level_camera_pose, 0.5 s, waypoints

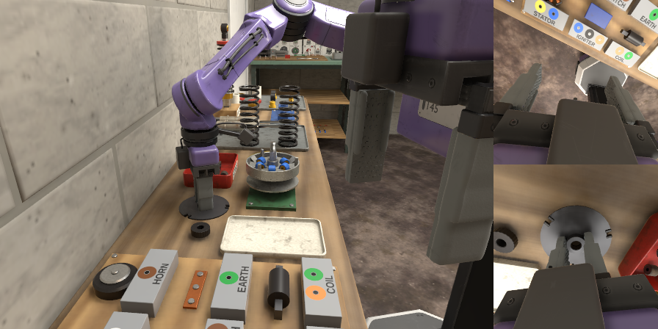R -89 336 621, 0 100 0, -30 0 95, 25. L 104 111 210, 0 100 0, -18 0 98, 94. Base. Camera 352, 0 38 92, 100 1 0
R478584405500600500470500595025 L526528303500600500482500598094 B500500500

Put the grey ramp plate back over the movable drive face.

R480572406500600500470500595000
